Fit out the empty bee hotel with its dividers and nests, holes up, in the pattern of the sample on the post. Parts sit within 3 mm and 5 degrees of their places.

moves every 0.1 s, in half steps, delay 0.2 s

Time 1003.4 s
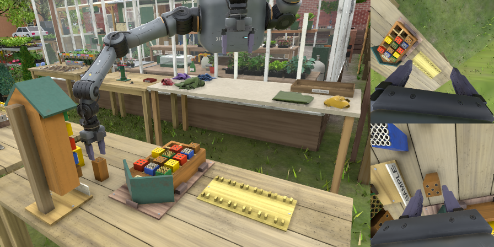C522 R397636498500600500557500582048e420523555 L551534519500600500600500504094e620434538

R500526500
hold
hold
R498500501
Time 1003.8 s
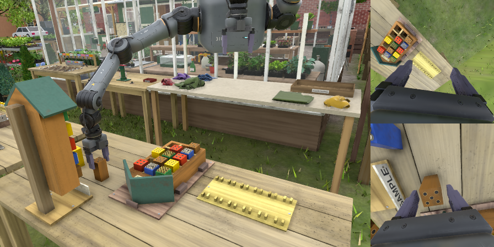C522 R397644498500600500557500582068e424529551 L551534519500600500600500505094e620434538

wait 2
R500500500
hold
R500500500500500500460
R500500500500500500460
R500500500500500500460
hold
R500500500500500500460
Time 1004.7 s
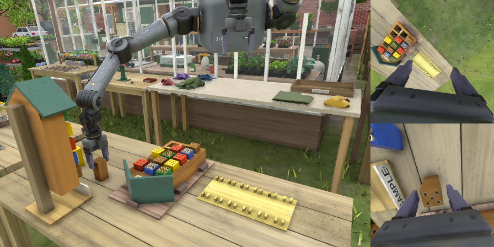C522 R397644498500600500557500582068e424529551 L551534519500600500600500505094e620434538

R500500500500500500460
R500496500500500500490
R502476499500500500490
R507452502500500500490
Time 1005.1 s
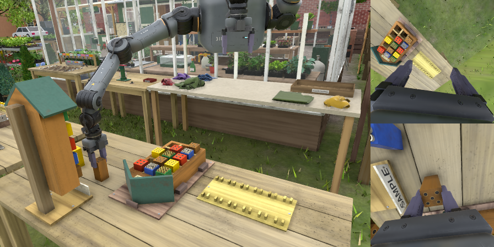C522 R397644498500600500557500582043e424529551 L551534519500600500600500505094e620434538

R530436512
R559434523
R578442530
R586448534502498499500
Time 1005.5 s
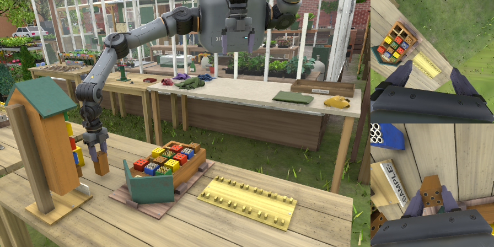C522 R400635499500600500557501582043e419522557 L551534519500600500600500504094e620434538

R590454536
R591460538
R594464538
R595466537
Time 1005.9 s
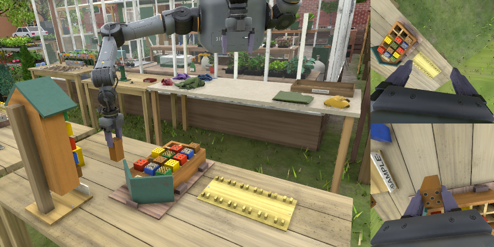C522 R418623506499600500556501583043e414512568 L551534519500600500600500505094e620435538

R594468535
R595472537502498499500
R597476538
R597480538
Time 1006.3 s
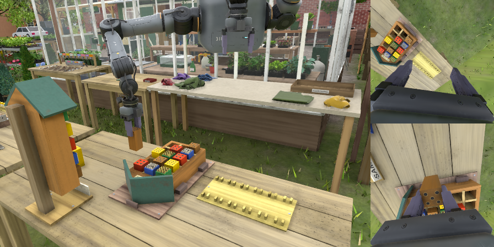C522 R439615515499600500556500583043e413508572 L551534519500600500600500505094e620434538

R597488538500498500500
R597496538e510524464
R593512536
R579528529
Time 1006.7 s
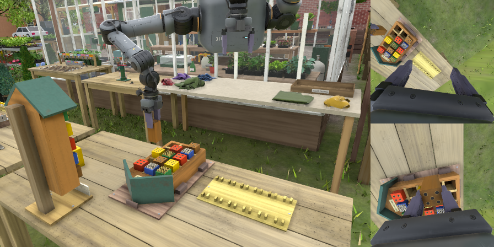C522 R461611524499600500555500584043e413511569 L551534519500600500600500505094e620434538

R550542522
R520542509
R504524502
R500506500
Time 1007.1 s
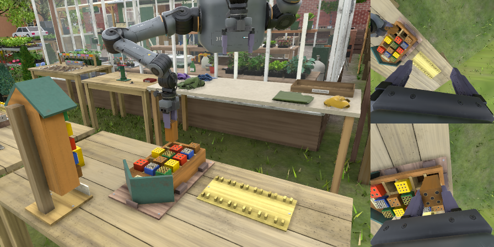C522 R478617530499600500555500584043e417519560 L551534519500600500600500505094e620434538

hold
hold
R500508500
R499518498499498498500
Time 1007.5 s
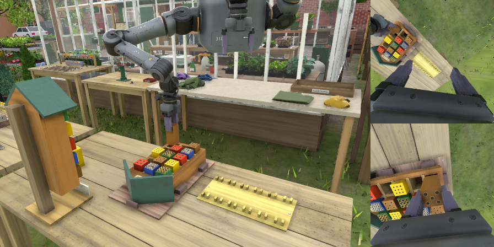C522 R478620530500600500555500584043e418521560 L551534519500600500600500505094e620434538

R500520500
R500518500
R500518500
R500520500
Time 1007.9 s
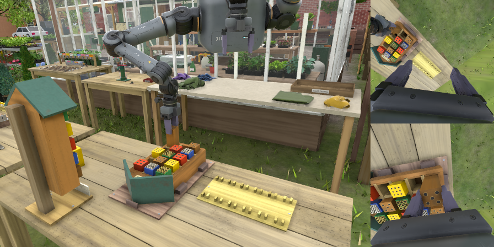C522 R478623530500600500554500584043e418522560 L551534519500600500600500505094e620434538

R500522500
R500524500
R500524500
R500524500
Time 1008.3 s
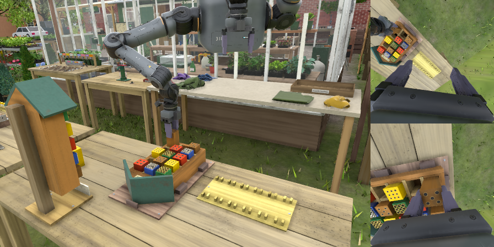C522 R478628530500600500554500584043e419524560 L551534519500600500600500505094e620434538

R500524500
R500524500
R500522500
R500522500
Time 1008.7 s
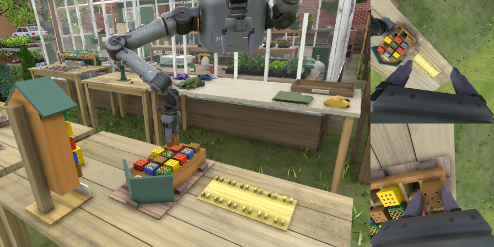C522 R478634530500600500554500584043e420527559 L551534519500600500600500505094e620434538

R500522500
R500518500
R500510500
hold
